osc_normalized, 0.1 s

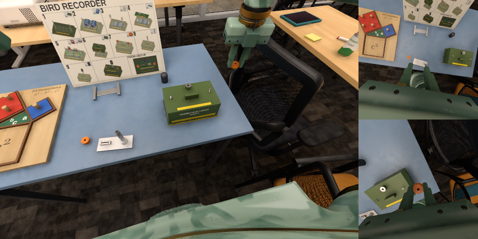R 522 -285 180, 1 -1 -100, -26 -97 1, 24. L 426 200 363, 34 -2 -94, -6 -100 0, 29. Base. Camera 172 -16 470, 53 -13 -84, -23 -97 0

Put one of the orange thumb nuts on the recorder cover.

[-0.048, 0.091, -0.085, 0.000, 0.000, 0.000, 0.77, 0.000, 0.000, 0.000, 0.000, 0.000, 0.000, 0.48, 0.000, 0.000, 0.000]
